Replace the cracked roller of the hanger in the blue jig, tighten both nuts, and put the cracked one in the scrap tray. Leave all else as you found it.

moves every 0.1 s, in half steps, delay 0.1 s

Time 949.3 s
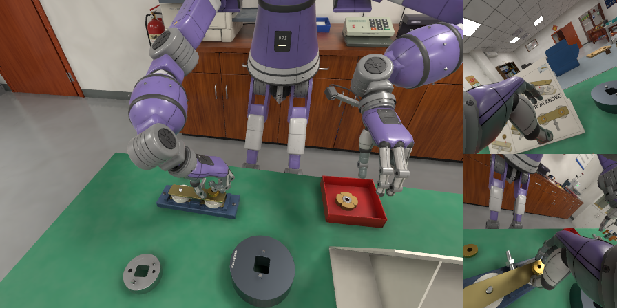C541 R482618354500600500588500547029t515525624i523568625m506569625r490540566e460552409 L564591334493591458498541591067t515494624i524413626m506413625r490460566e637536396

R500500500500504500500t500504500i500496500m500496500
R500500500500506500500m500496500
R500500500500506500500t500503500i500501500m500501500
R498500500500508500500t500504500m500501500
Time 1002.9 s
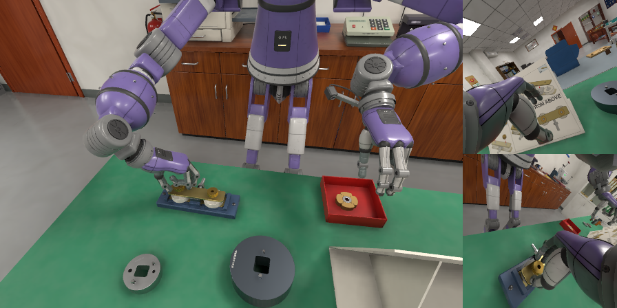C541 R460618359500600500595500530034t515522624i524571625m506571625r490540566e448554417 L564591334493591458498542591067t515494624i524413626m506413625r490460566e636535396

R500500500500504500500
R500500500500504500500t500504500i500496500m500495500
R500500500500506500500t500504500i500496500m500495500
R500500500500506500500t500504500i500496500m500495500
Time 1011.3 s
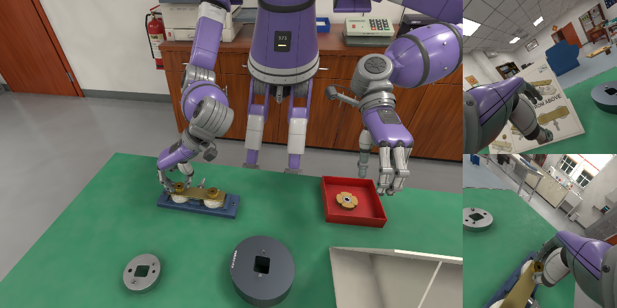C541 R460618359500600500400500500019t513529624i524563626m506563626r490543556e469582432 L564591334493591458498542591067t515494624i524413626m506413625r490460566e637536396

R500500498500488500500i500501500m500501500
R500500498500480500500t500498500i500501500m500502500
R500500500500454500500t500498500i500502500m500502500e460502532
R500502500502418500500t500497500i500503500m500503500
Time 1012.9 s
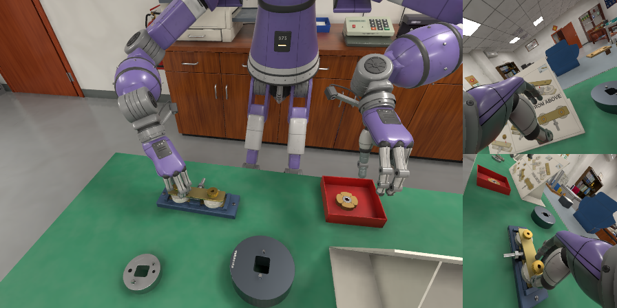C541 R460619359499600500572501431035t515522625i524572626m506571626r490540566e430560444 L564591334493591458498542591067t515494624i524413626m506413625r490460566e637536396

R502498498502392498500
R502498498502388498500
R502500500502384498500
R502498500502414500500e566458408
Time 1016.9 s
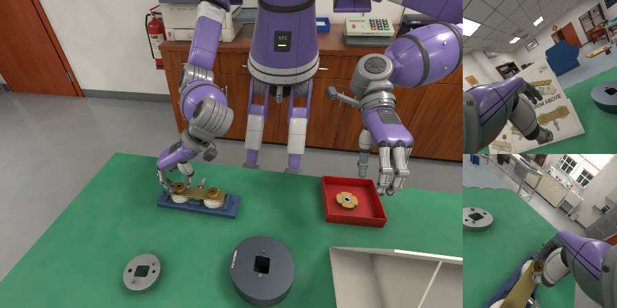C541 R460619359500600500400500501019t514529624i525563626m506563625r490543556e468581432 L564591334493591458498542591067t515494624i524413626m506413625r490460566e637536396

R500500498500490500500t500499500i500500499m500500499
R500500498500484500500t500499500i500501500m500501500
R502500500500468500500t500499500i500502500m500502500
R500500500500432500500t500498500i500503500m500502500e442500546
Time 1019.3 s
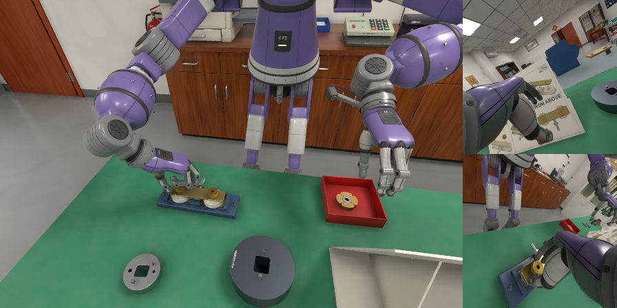C541 R460618359500600499595500530035t515522625i524571626m506572625r490540566e447553417 L564591334493591458498542591067t515494624i524413626m506413625r490460566e637536396

R500502500502502500500t500505500i500495500m500496500
R500502500500504500500t500506500i500494500m500495500
R500500500500504500500t500506500i500493500m500495500
R498500500500506500500t500506500i500493500m500495500
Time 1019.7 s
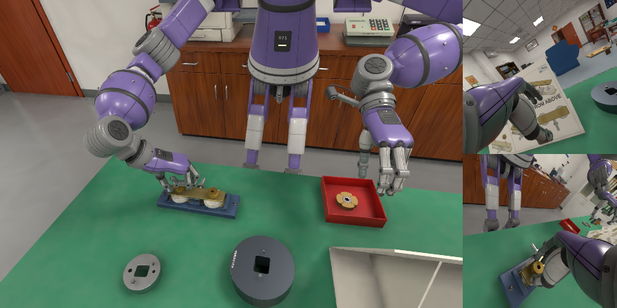C541 R460619359500600500596500528026t515526625i524567626m506568625r490540566e447553418 L564591334493591458498541591067t515494624i524413626m506413625r490460566e637536396

Rt500503500i500493500m500495500
R500500500500506500500t500500499i499498499m500498500
R500500500500508500500t500508498i499495498m500497499
R500500500500520500500t501516495i498493497m500495497r500500497
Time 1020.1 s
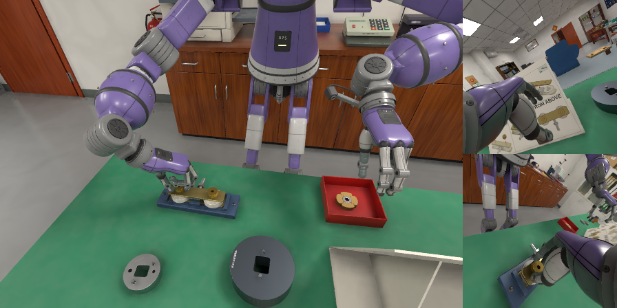C541 R460619359500600500597500524022t515527625i524563626m506564626r490540566e446554419 L564591334493591458498541591067t515494624i524413626m506413625r490460566e637536396

R498500498500554500500t502520494i498490497m500493496
R500500500500592500500r500500497e432524592
R500500500498612500500r500500497
R498500500498614500500t502517495m499492497
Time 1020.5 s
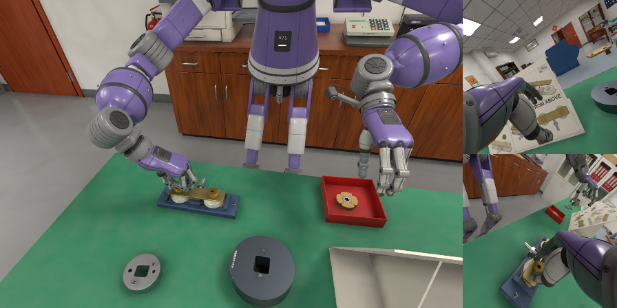C541 R460619359499600501598501478019t515529624i524563626m507565625r490540562e434558435 L564591334493591458498542591067t515494624i524413626m506413625r490460566e637535396

R498500498498612500500r500500497
R500500498498602500500e480520572
R500500500498598500500r500501497e500534558
R500500500498596500500
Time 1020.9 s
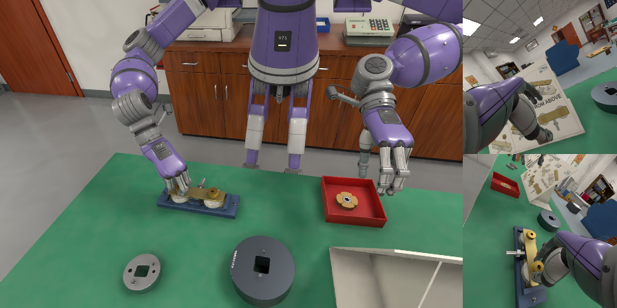C541 R460619359499600501554501416019t515529624i524563626m506564625r490540559e429562450 L564591334493591459498541591067t515494624i524413626m506413625r490460566e637536396

R500500498498598500500
R500500498498604500500r500501499
R500498498498612500500
R500498498498618502500
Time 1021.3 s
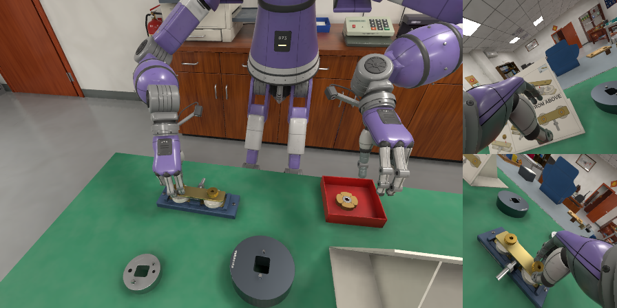C541 R460619359501600501485501401019t515529624i524563626m506564625r490542557e437573453 L564591334493591458498542591067t515494624i524413626m506413625r490460566e637536396

R500498498500620502500r500501499
R500498498500620502500
R500498498500616502500
R500498498502616502500e594506420
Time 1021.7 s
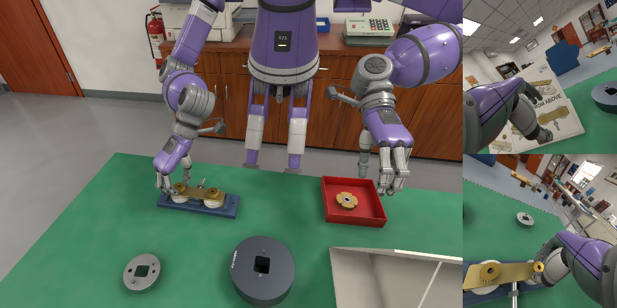C541 R460619359501600499416501446019t515529624i524562626m506564625r490543556e458582442 L564591334493591458498542591067t515494624i524413626m506413625r490460566e637536396

R500498500502600502500
R502498500502558502500
R502498500502522502500
hold
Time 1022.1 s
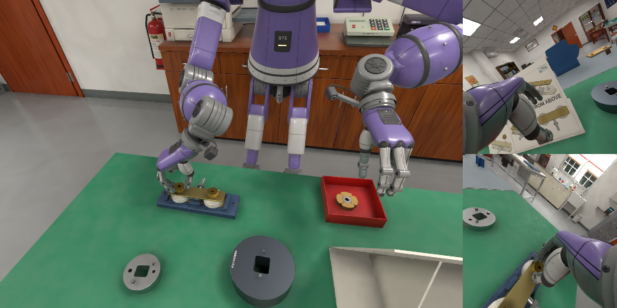C541 R460619359500600499400500500019t514529624i524562626m506564625r490543556e468581432 L564591334493591458498541591067t515494624i524413626m506413625r490460566e637536396

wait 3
R500496500
hold
hold
R500496500500496500500t502512497i499494498m500495498
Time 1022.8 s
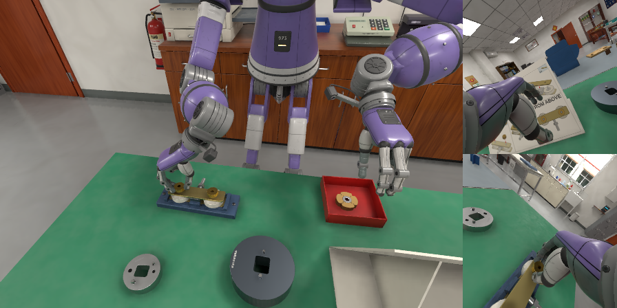C541 R460619359500600500400500501019t514529624i524562626m506564625r490543556e468581432 L564591334493591458498541591067t515494624i524413626m506413625r490460566e637536396

R500496500500492500500t500503500i500499500m500499500
R500498500500484500500t500499500i500501500m500501500
R500498500500474500500t500499500i500501500m500502500
R500500500500440500500t500499500i500502500m500502500
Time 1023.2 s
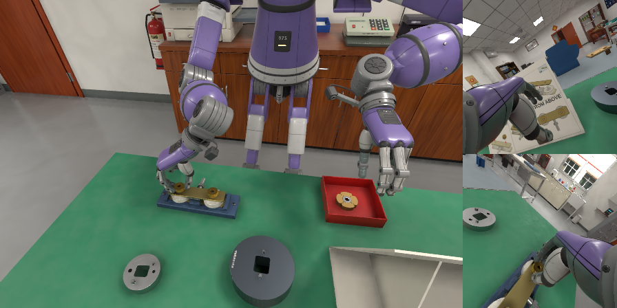C541 R460618359500600500400500492022t514527625i524564626m506565625r490543556e466582434 L564591334493591458498542591067t515494624i524413626m506413625r490460566e637536396

R500500500500406500500t500498500i500503500m500503500e420498564
R500502502502388500500t500495500i500508500m500506500r500499502
R500502502502384498500t500495499m500504500r500498506
R500502502500384498500t500497499r500497507e404458560
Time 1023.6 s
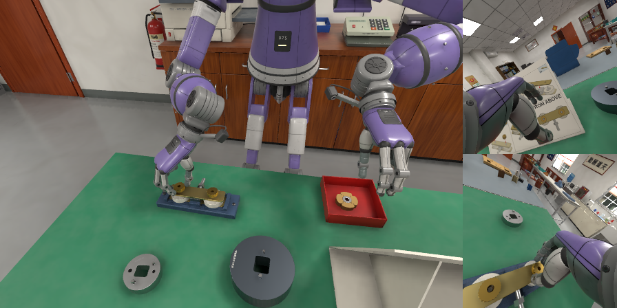C541 R460618359499600500426500433031t514523625i524569626m506570625r490542557e449579447 L564591334493591458498542591067t515494624i524413626m506413625r490460566e637536396

R500500502500384498500i500501500r500498506
R500500502500386498500t500501500r500500504
R500500500500388498500r500500503
R498500500500396496500e450434488
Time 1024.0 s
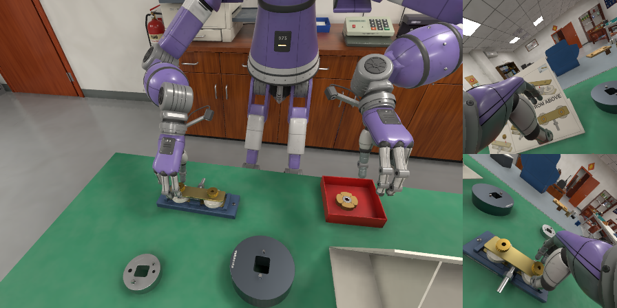C541 R460619359499600501500501400035t514522624i524572626m506571625r490540564e432568453 L564591334493591458498542591067t515494624i524413626m506413625r490460566e637536396

R496498500500404496500r500500501
R494498498500408498500
R498500498502408498500
R500498498502404498500
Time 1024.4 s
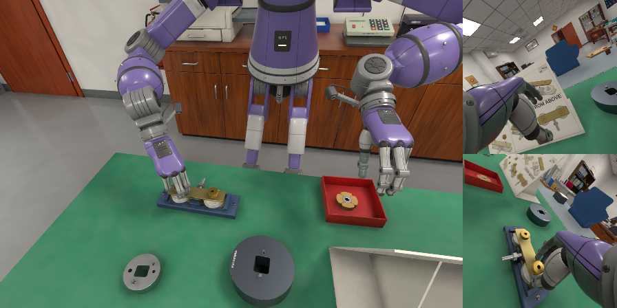C541 R460619359499600500564501423034t515522624i524572626m506571625r490540566e429560446 L564591334493591458498541591067t515494624i524413626m506413625r490460566e637536396

R502498498500396498500
R502500500500388498500
R502500500502386498500
R502498500502392500500
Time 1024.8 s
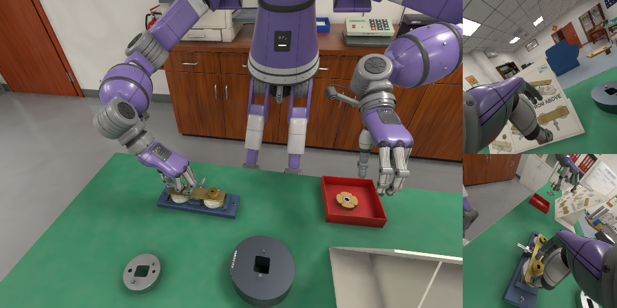C541 R460619359500600499599500489034t515522624i524572626m506571625r490540566e440557427 L564591334493591458498542591067t515494624i524413626m506413625r490460566e636536396

R502496498502432500500
hold
R498500502502496502500
hold
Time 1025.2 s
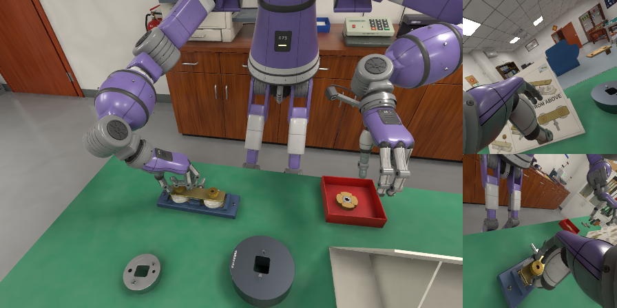C541 R460618359501600500595499530034t515522624i524572626m506571625r490540566e447553417 L564591334493591458498541591067t515494624i524413626m506413625r490460566e636536396

Rt500502500i500496499m500497500
Rt500504500i500493499m500495500
R500500500500504500500t500504500i500494500
R500500500500506500500t500504500i500496500m500495500
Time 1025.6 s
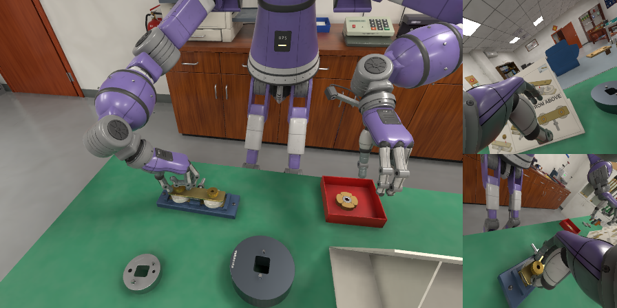C541 R460618359500600500596500530027t515525624i524567625m506567625r490540566e447553417 L564591334493591458498541591067t515494624i524413626m506413625r490460566e637536396

R500500500500506500500t500504500i500496500m500495500
R500500500500504500500t500504500i500499500m500495500
R500500500500504500500t501500500m501500500
R500500500500508500500t501507498i499497499m500498498r500500499
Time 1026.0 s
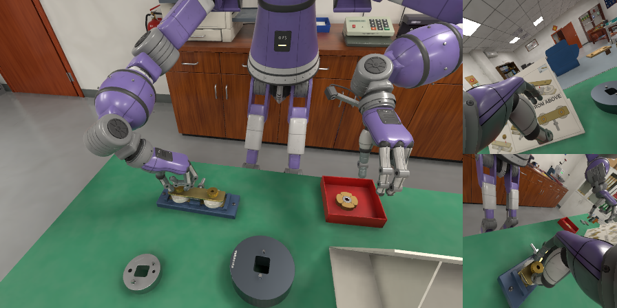C541 R460618359500600500597500526022t514527625i524565626m506563626r490540566e446554418 L564591334493591458498541591067t515494624i524413626m506413625r490460566e637535396

R500502500500520500500t502513496i499493498m500495497r500500497
R500502500500556500500t502518495i499492498m499492497
R500502500500592500500r500500497e432528594
R498500502498610500500i499492498r500500497
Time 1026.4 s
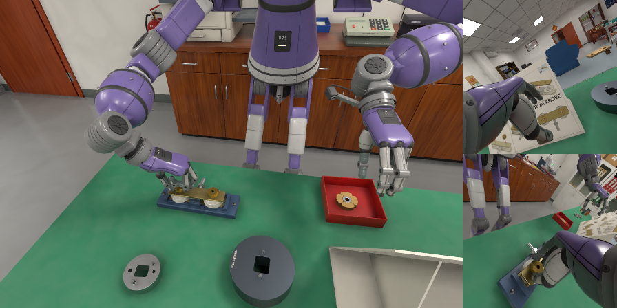C541 R460619359500600500600500498019t514529624i524564625m506562625r490540563e438557429 L564591334493591459498541591067t515494624i524413626m506413625r490460566e637536396

R500500502498616500500
R500502502498610500500i498491497r500500497
R502502502498604498500e482522572
R502500500498598498500r500501497e502534556
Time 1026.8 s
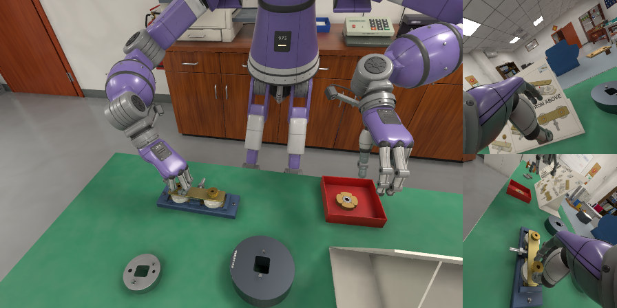C541 R460619359499600501568501426019t514529624i524563625m506562625r490540560e429561448 L564591334493591458498542591067t515494624i524413626m506413625r490460566e637536396

R502500500498596500500
R502500500498600500500
R502500498498606500500r500501499
R502500498498614500500
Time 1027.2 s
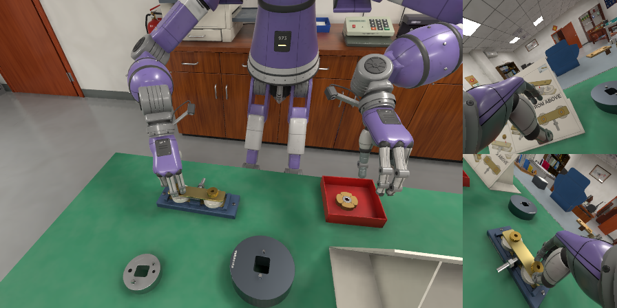C541 R460619359500600501504501400019t514529624i523563625m506562625r490541557e434570454 L564591334493591458498541591067t515494624i524413626m506413625r490460566e637536396

R502500498498620502500
R502500498500618502500t504516495r500501499
R502498498500618502500
R500498498500616502500
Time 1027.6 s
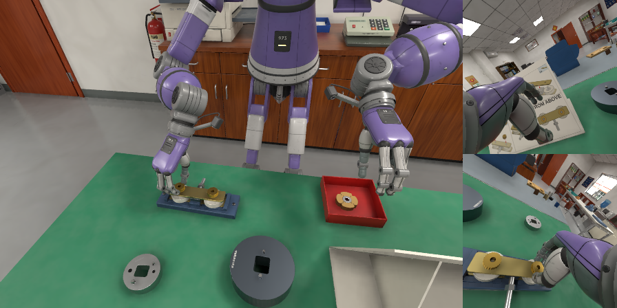C541 R460619359501600500428501431019t514528624i523563625m506562625r490543556e453581445 L564591334493591458498542591067t515494624i524413626m506413625r490460566e637536396

R502498498500616502500
R502498498502598504500e578490426
R502498498502558504500
hold
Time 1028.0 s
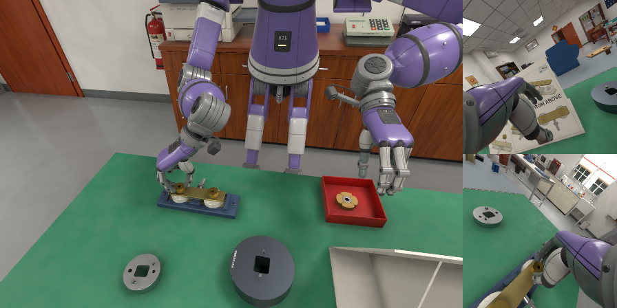C541 R460619359500600500400500498019t514528624i523563625m506562625r490543556e468582432 L564591334493591458498542591067t515494624i524413626m506413625r490460566e637535396

hold
hold
R500498496500496500500t502510498i499495499m500496499
R500498498500492500500t500502500i500499500m500499500
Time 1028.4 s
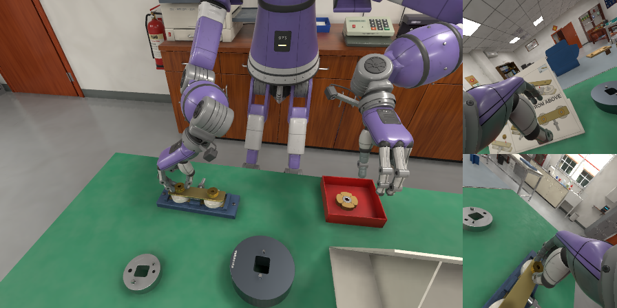C541 R460619359500600500400500501019t514528624i523563625m505562625r490543556e468581432 L564591334493591458498542591067t515494624i524413626m506413625r490460566e637536396

R500500498500484500500t500499500i500501500m500501500
R500500498500472500500t500499500i500501500m500501500
R500500498500440500500t500498500i500502500m500502500
R500500500500408500500t500498500i500503500m500502500
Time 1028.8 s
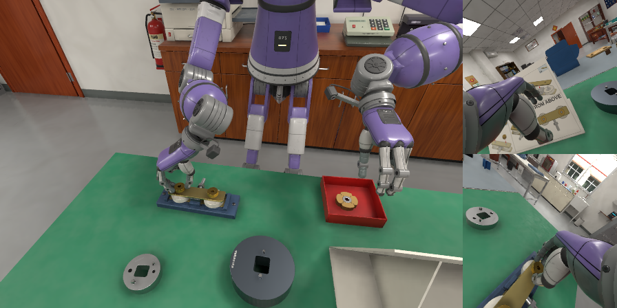C541 R460618359500600500401500484023t514526624i523565625m505564625r490543556e463582437 L564591334493591458498541591067t515494624i524413626m506413625r490460566e637536396

R500500502500390500500t501495500i500505500m500507500r500499503e406488572
R500502502502384498500t501496500i500505500m501507500r500498506
R500502500502386498500t501498500m501505500r500497507
R500500500500384498500r500499506
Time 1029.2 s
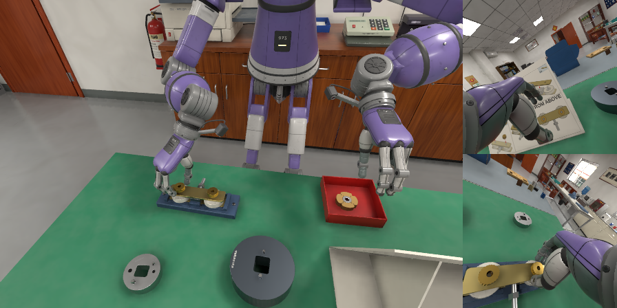C541 R460619359499600501441500419034t514522624i523570625m506571626r490541560e445578450 L564591334493591458498542591067t515494624i524413626m506413625r490460566e637536396

R500500502500384498500r500500504e416434530
R498500502500390498500
R496500500500398498500
R496498498500402496500r500500501
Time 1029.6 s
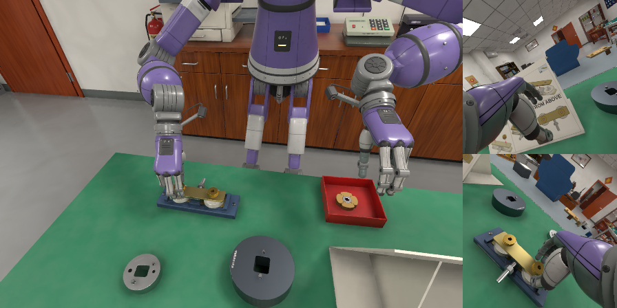C541 R460619359499600501518501402035t515522624i523571625m506572625r490540565e431565453 L564591334493591458498542591067t515494624i524413626m506413625r490460566e637535396

R496498498502406496500
R496498498502408498500
R500498498500404498500
R502498498500394498500
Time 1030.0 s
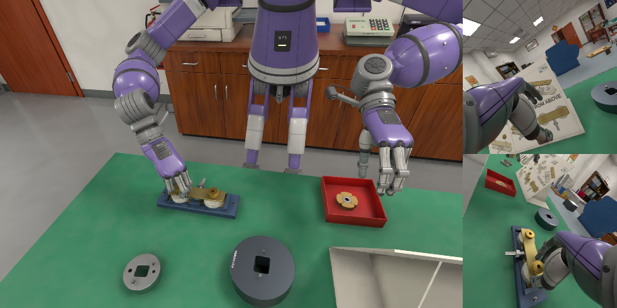C541 R460619359499600500576501435035t515522624i523571625m506572625r490540566e431560443 L564591334493591458498542591067t515494624i524413626m506413625r490460566e636535396

R502500500500388498500
R502500500502388498500
R502498500502390500500
R502496498502428502500
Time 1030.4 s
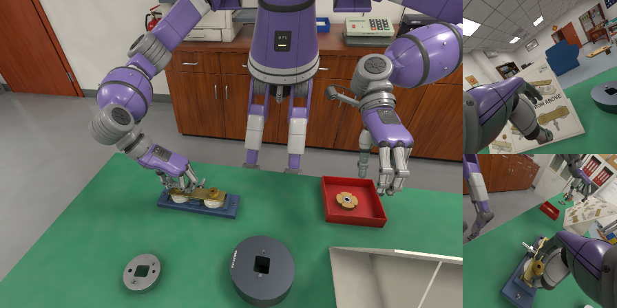C541 R460619359501600499600499508035t515522624i523571625m506572625r490540566e444555421 L564591334493591458498542591067t515494624i524413626m506413625r490460566e636535396

R502496500502472502500
hold
R498500502
Rt500503500i500497500m500497500
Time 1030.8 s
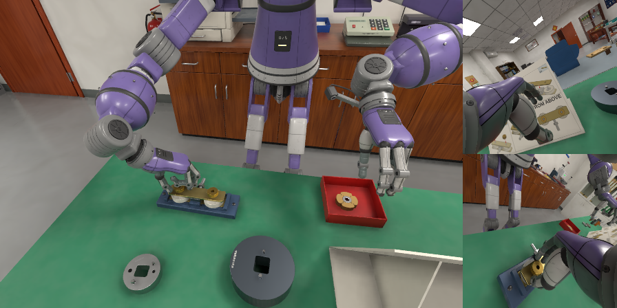C541 R460618359500600499595500530035t515522624i523571625m506572625r490540566e447553417 L564591334493591458498542591067t515494624i524413626m506413625r490460566e636535396

Rt500505500i500495500m500495500
R500500500500504500500i500495500m500495500
R500500500500506500500t500504500i500495500m500495500
Rt500504500i500495500m500495500
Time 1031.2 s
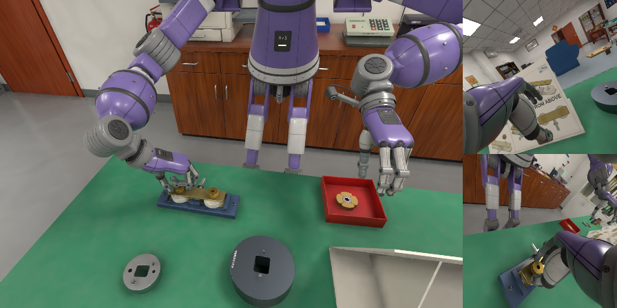C541 R460618359500600500596500528025t515526624i523566625m506567626r490540566e447554418 L564591334493591458498541591067t515494624i524413626m506413625r490460566e637535396

R500500500500504500500t500504500i500499500m500494500
R500502500500506500500t500501499i500498499m500499499
R498502500500510500500t501507498i499495498m500497498r500500499
R498500500500518500500t501512497i499492498m500495497r500500497
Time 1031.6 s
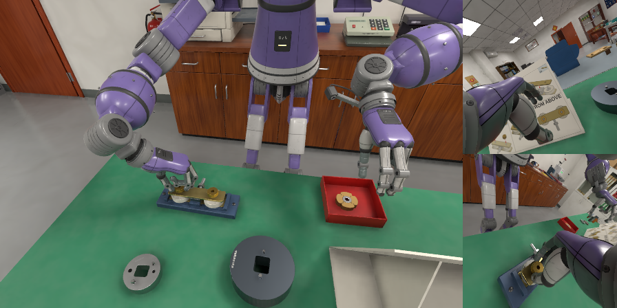C541 R460619359500600500597500524022t515527624i524565625m506564626r490540566e446554419 L564591334493591458498541591067t515494624i524413626m506413625r490460566e637535396

R498500500500552500500i499493498e456516554
R500502500500590500500r500500497
R500500502500610500500t502512497i499492498m499495498r500500497
R498500500498610500500t503514496m499494498
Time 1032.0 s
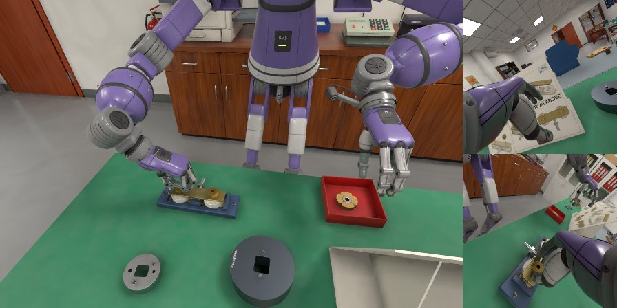C541 R460619359499600500598501479019t514529624i524564625m507563625r490541562e435559435 L564591334493591458498542591067t515494624i524413626m506413625r490460566e637535396

R500500500498604500500t504516496i498491498m500493498r500500497
R500500500498600498500
R500500500498592498500m500494498r500501497
R502502500498592500500t503516495
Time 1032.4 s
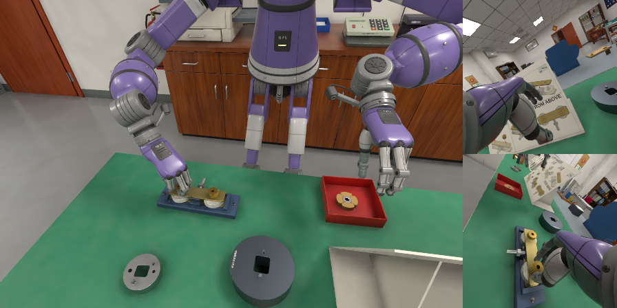C541 R460619359500600501558501419019t514530624i524564626m506562625r490541559e429561449 L564591334493591458498542591067t515494624i524413626m506413625r490460566e637535396

R504502500498596500500e516538530
R504500500498602500500i499490497r500501498
R502500498498610500500
R502500498498612502500
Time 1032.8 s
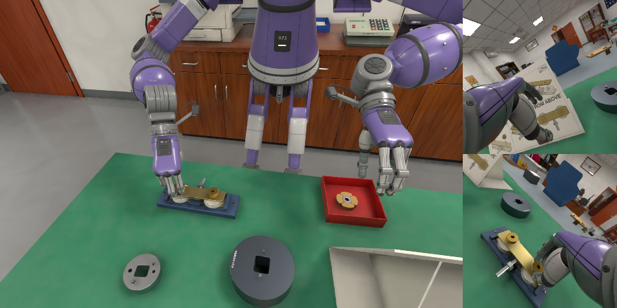C541 R460619359500600501492501400019t513529624i524564626m506562625r490542556e435570453 L564591334493591458498541591067t515494624i524413626m506413625r490460566e637536396

R500500498498616502500
R500500498500614502500t505516495i498492497r500501500
R502500498500608502500e590530436
R502498498500594502500
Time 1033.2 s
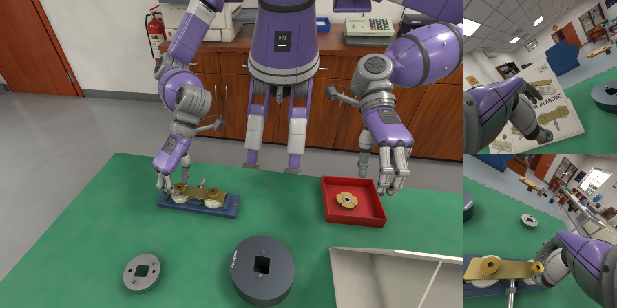C541 R460619359501600500422500437019t513529624i524563625m506562625r490543556e453581444 L564591334493591458498542591067t515494624i524413626m506413625r490460566e637536396

R502498498502580502500
R500498498502574500500
R500498498502564500500t507517495m500495498
R502498498502538502500
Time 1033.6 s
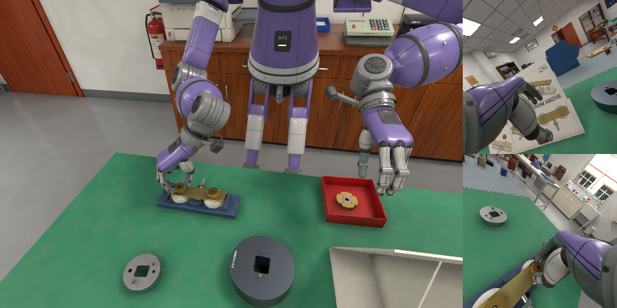C541 R460619359501600500401501490019t512529624i524562625m506562625r490543556e466581433 L564591334493591458498542591067t515494624i524413626m506413625r490460566e637536396

hold
hold
R500498498500500500500
Rt506511497i499495498m500496498
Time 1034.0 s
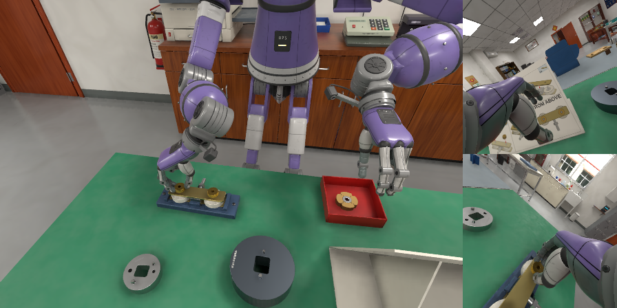C541 R460619359500600500400500501019t512529624i524563625m506562625r490543556e467581432 L564591334493591458498542591067t515494624i524413626m506413625r490460566e637536396

R500500498500498500500t501503500i500499500m500499500
R500500498500496500500t500499500i500501500m500501500
R500500498502492500500t500499500i500502500m500502500
R502500498502488500500t501499500i500502500m500502500
R502500500502484500500t501498500i500503500m500503500
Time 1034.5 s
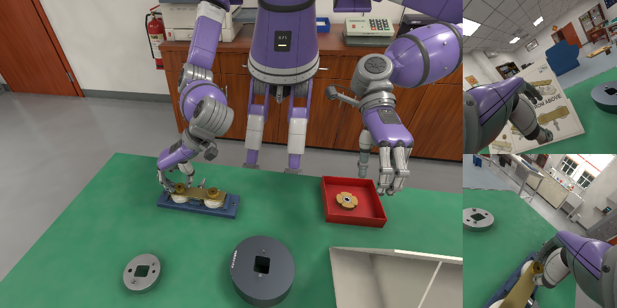C541 R460619359500600500400500497023t511526624i524564625m506564625r490543556e466581433 L564591334493591458498542591067t515494624i524413626m506413625r490460566e637535396

R500500500500468500500t502495500i500506500m500506500r500499502
R498500500500432498500t502496500m500506500r500498506e440500546
R500502500502402498500t502498500r500497507
R500502502502388500500t502500500i500502500r500498506
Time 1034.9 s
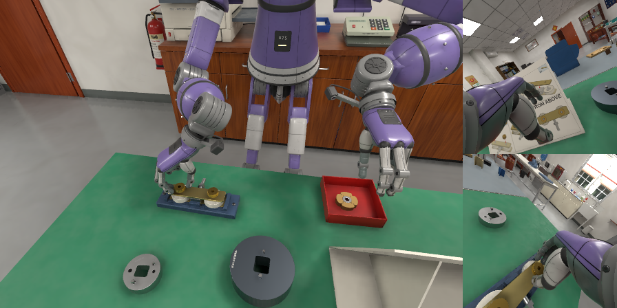C541 R460619359500600500407500463033t513522624i524570625m506570625r490541560e456581441 L564591334493591458498541591067t515494624i524413626m506413625r490460566e637535396

R500500502500382500500r500499504e400466568
R500498500500384498500r500500503
R500500500500386498500
R500500500500386498500
